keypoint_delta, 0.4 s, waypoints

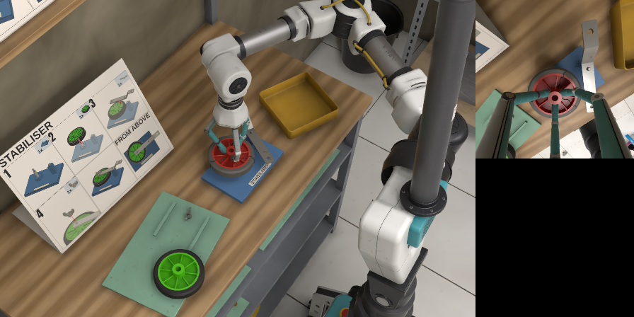R -20 1392 1009, 0 100 0, 97 0 -23, 21, tips 0 -16 199, 15 10 199, -14 9 199. Camera 2287, 0 82 58, 100 0 0

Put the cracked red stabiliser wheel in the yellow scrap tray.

R522446525515499496486499503t500524491i471479485m529481486
